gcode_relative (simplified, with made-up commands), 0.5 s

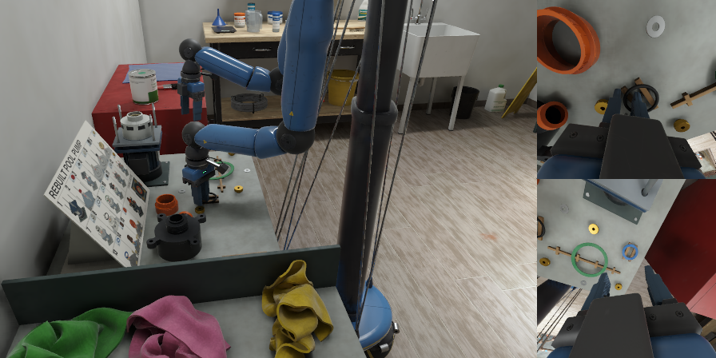R 490 -175 193, 8 2 -100, 78 -63 5, 63. L 388 106 20, -1 0 -100, -47 -88 1, 22. Base. Camera 49 1148 724, 10 -86 -50, -99 -12 1

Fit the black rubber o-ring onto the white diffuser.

T2 G91 G1 X0.0 Y-0.1 Z0.3 A0.1 B-0.4 C0.0 S0.0
